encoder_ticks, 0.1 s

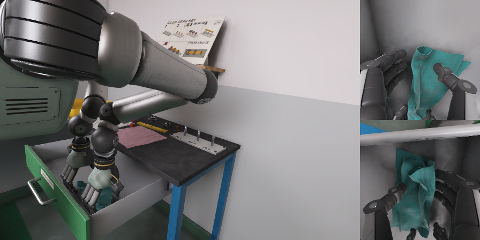R joints 82 5 -124 128 -66 -27 29, 240 -43 699, 0 0 -100, -100 0 0, 49, tips 0 -34 145, 23 33 147, 0 33 147, -23 33 147. L joints 82 17 -127 134 -66 -33 22, 237 116 698, 1 1 -100, 100 -1 0, 50, tips 0 34 145, 23 -33 147, 0 -33 146, -23 -33 147. Torso joints 666. Base. Camera -30 -536 1153, 76 60 -25, 64 -76 11
2985,2106,641,3500,1298,1745,2376,49,0,-34,145,23,33,147,0,33,147,-23,33,147,2980,2246,599,3578,1299,1675,2301,50,0,34,145,23,-33,147,0,-33,146,-23,-33,147,666,0,0,2048

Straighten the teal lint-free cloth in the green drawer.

2984,2105,640,3501,1297,1744,2378,50,0,-35,145,23,33,147,0,33,146,-23,33,147,2981,2246,600,3579,1298,1675,2303,50,0,35,145,23,-33,147,0,-33,146,-23,-33,147,666,0,0,2048
